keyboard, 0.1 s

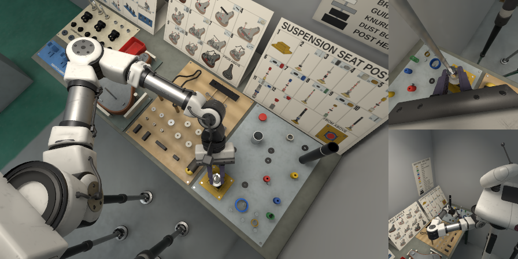R 6 684 54, 4 71 -70, -100 1 -5, 22. Base. Camera 790, -9 95 31, 100 9 0

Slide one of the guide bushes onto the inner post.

> w1 x22
